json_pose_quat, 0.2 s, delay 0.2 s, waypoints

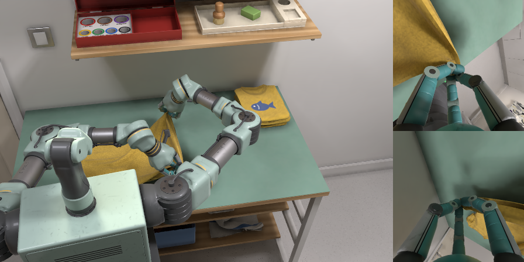R 643 -324 912, 51 17 -84, -73 60 -32, 2, tips 0 -2 146, 11 7 144, -10 7 146. L 317 -291 909, -5 -51 -86, 0 -86 51, 12, tips 0 -10 141, 9 9 137, 16 -9 141. Base. Camera -563 -117 1993, 69 -19 -70, -25 -97 1
{"right": {"position": [0.643, -0.324, 0.912], "rotation": [0.279, -0.444, 0.850, -0.045], "gripper": 0.002, "thumb": [0.000, -0.002, 0.146], "index": [0.011, 0.007, 0.144], "middle": [-0.010, 0.007, 0.146]}, "left": {"position": [0.317, -0.291, 0.909], "rotation": [0.262, 0.965, -0.008, -0.025], "gripper": 0.012, "thumb": [0.000, -0.010, 0.141], "index": [0.009, 0.009, 0.137], "middle": [0.016, -0.009, 0.141]}, "base": [0.000, 0.000, 0.000]}

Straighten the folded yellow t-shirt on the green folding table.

{"right": {"position": [0.646, -0.347, 0.886], "rotation": [0.245, -0.434, 0.866, -0.048], "gripper": 0.023, "thumb": [0.000, 0.021, 0.129], "index": [-0.014, -0.008, 0.125], "middle": [0.018, -0.011, 0.122]}, "left": {"position": [0.318, -0.314, 0.884], "rotation": [0.257, 0.966, -0.004, -0.024], "gripper": 0.028, "thumb": [0.000, -0.023, 0.130], "index": [-0.008, 0.004, 0.129], "middle": [0.029, 0.017, 0.119]}}
